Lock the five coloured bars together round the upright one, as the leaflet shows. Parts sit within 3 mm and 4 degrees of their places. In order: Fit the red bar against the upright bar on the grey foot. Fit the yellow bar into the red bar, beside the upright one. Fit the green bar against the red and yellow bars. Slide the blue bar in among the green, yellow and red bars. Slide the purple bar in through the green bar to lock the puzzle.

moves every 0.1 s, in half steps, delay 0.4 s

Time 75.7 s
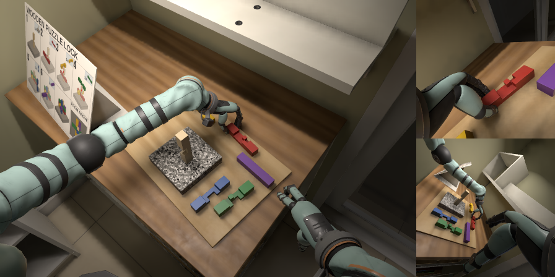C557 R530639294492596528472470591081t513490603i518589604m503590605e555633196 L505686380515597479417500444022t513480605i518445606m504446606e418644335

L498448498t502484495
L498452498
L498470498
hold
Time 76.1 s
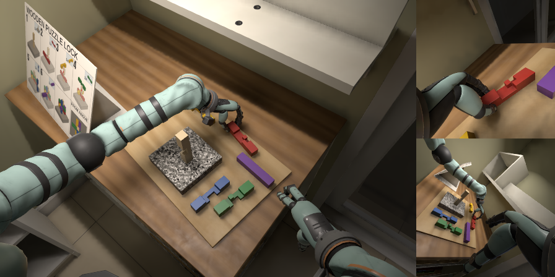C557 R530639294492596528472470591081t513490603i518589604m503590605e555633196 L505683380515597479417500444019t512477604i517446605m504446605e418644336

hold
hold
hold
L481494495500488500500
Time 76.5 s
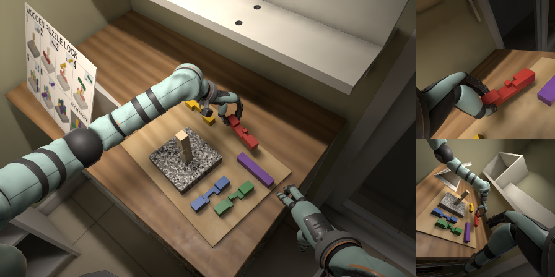C557 R530639294492596528472470591081t513490603i518589604m503590605e555633196 L505675380515597479417500444018t512477604i517446605m504446605e417642337

L463492493500476500500
L444488492500464498500
L430486490499454496500
L425488487499448496500
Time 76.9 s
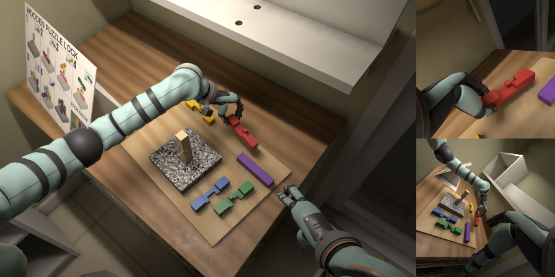C557 R530639294492596528472470591081t513490603i518589604m503590605e555633196 L504675380515597479418500442018t512477604i517446605m504446605e417642338

L425488485500446498500
R500498498 L429486482498446498500e461536469
L432488478498446498500
L438488475500446498500
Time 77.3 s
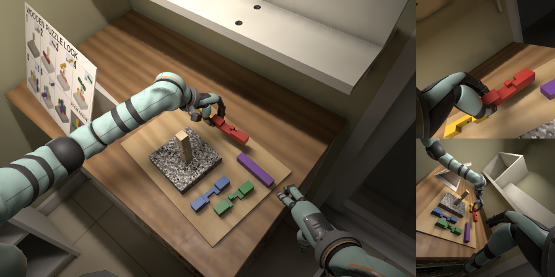C557 R529639294492596528472470591081t513490603i518589604m503590605e555633196 L491673378523596485439502420018t512477604i517446605m504446605e404648336

L443486470500446498500
L446486465498446498500
L452488463498446500500
L457488458498446500500
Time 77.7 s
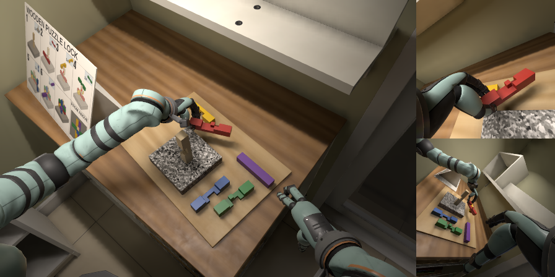C557 R530639294492596528472470591081t513490603i518589604m503590605e555633196 L476671375529596495477502403018t512477604i517446605m504446605e393656329

L461488455500446498500
L465490453500446498500
L468490450498448500500
L477492451498454500500
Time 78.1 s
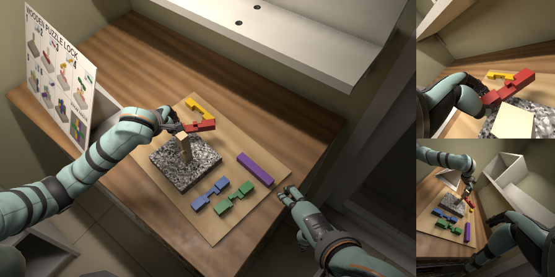C557 R530639294492596528472470591081t513490603i518589604m503590605e556633196 L465668368531595507518501402018t512477604i517446605m504446605e395665319

L487498455498464500500
L505508463498480502500e525502464
L516516469500492502500e507502481
L512510482t503484495m500504499
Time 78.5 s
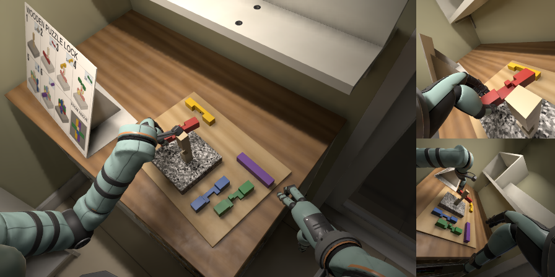C557 R530639294492596528472470591081t513490603i518589604m503590605e556633196 L457666358528594519555500417018t512477604i517446605m504446605e408672301

L503502493
hold
hold
hold
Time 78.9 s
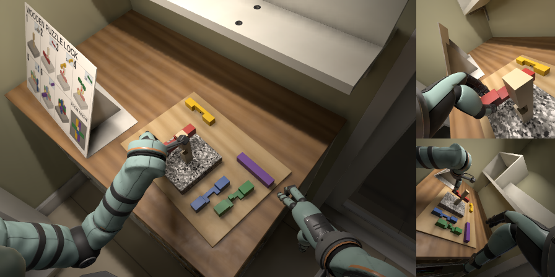C557 R530640294492596528472470591081t513490603i518589604m503590605e555633196 L458668351525594522567500425018t512477604i517446605m504446605e415674291

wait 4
L496498501
hold
hold
hold
L504500497500502500500
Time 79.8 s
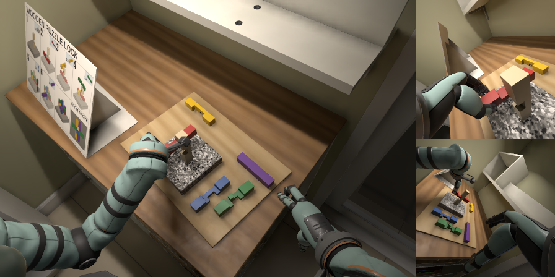C557 R530639294492596528472470591081t513490603i518589604m503590605e555633196 L458668350525594522566500425018t513477604i517446605m503446605e415674290

L509504495502504502500
L509502493502504502500
L505498491
L504496489500504498500
L504498489500508498500
